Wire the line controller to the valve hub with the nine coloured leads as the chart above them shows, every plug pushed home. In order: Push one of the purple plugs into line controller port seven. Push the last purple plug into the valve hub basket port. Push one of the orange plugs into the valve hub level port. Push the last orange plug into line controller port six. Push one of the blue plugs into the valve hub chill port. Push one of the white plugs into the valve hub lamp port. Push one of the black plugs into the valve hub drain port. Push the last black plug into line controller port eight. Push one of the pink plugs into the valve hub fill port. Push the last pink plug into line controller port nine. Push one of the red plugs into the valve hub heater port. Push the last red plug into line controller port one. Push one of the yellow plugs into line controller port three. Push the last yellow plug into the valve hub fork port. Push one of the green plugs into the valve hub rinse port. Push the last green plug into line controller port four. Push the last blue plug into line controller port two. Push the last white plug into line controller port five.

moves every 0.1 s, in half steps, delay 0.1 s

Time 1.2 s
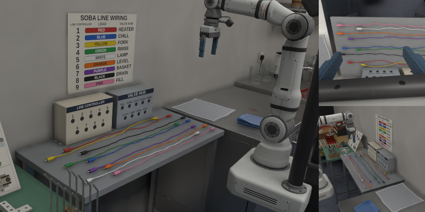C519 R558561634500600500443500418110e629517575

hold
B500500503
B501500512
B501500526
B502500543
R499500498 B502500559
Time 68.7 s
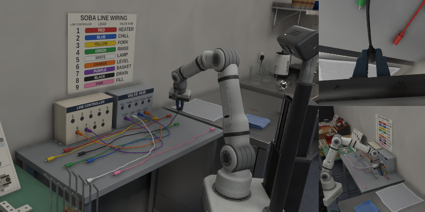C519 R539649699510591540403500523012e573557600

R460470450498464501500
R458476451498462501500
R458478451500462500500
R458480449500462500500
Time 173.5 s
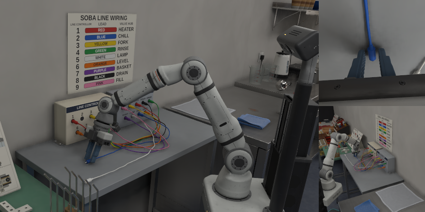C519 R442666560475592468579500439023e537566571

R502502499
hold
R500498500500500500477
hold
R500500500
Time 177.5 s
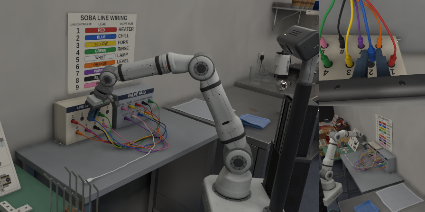C519 R434639601468591525439500421013e543562573

R495516505500516500500
hold
hold
hold
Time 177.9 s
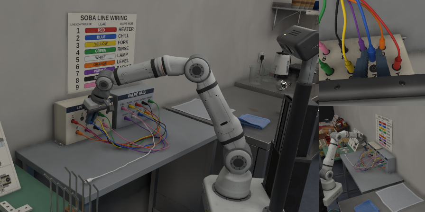C519 R433641602469592526435500424013e541563573

hold
R490500509
R482498517
R478500520
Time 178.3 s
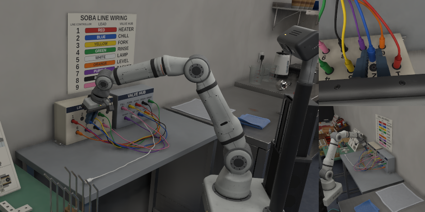C519 R431641604470592526435500424013e539564574

R481500515
R481498515
R481498515
R483500515
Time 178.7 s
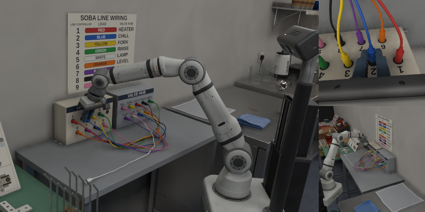C519 R428641607470592526435500424013e535567575

R482500517
R482500517
R487500514503500503500
R494500508
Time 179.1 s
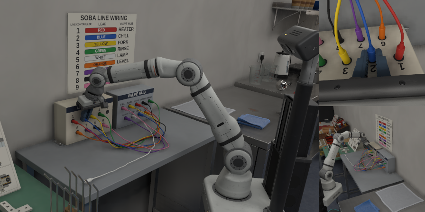C519 R426641608471592525435500424013e533568576

R497500505
hold
hold
R499500502501500502510
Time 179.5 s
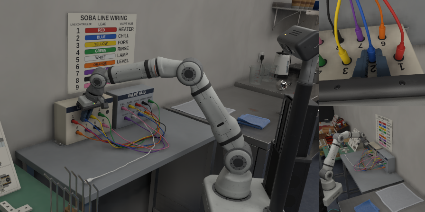C519 R426641608470592526435500424013e534568576

hold
R500500500
R503496497
R510482489
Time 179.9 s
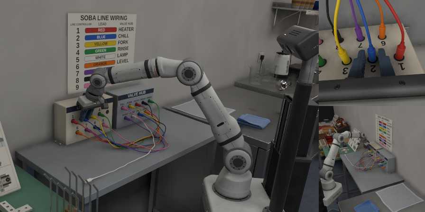C519 R426641608469591526435500424023e534568576

R515466479
R522458459500490500500
R524462442500478500500
R525474427500470500500
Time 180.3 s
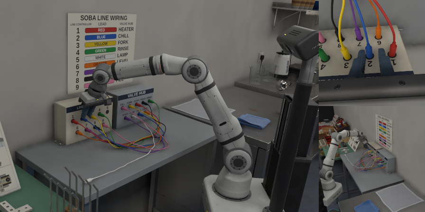C519 R430633600467591524441500419023e541563573

R523486420500466500500
R521498416500462500500
R520504416499462498500
R518508417499462498500
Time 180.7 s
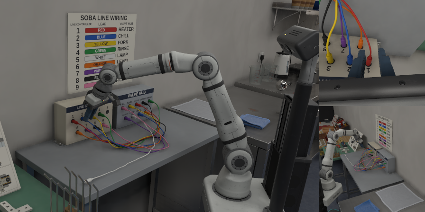C519 R435632583462591515464500407023e548559568

R518510417500462500500
R518510417500462500500
R518510417500462500500
R518510417500462500500
